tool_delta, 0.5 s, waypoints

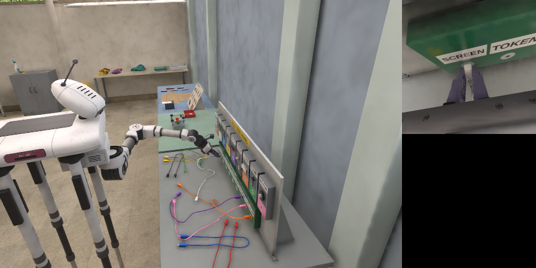R 73 810 1415, 69 71 11, 16 0 -99, 13. Base. Camera 879, -2 42 91, 100 4 0

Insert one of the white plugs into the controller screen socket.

R499500499501501500517 B500500500
